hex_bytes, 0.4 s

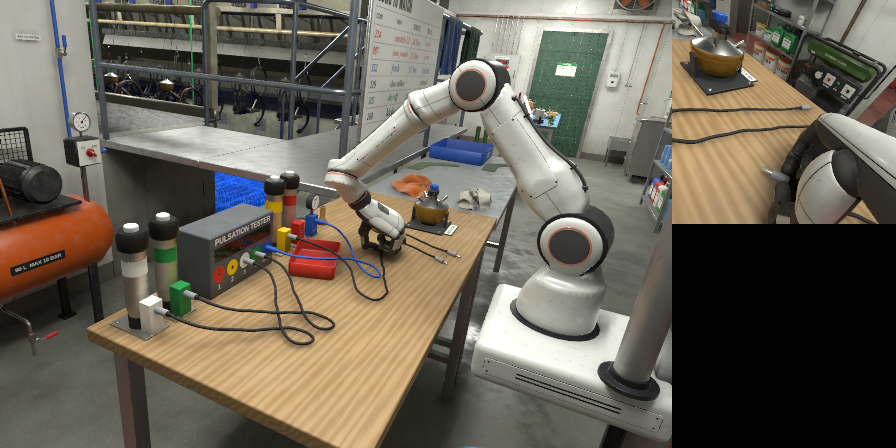R 174 534 1224, 0 97 25, 100 1 -3, 2, tips 24 49 154, 26 83 156, 9 62 105, -14 57 93, -30 56 85. Base. Camera 531, 3 35 94, 100 -8 0

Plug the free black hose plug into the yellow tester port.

800800800800800800FFF8158787BF82178C7BB7FA7FF7E080880B7F380A8007E5800800800
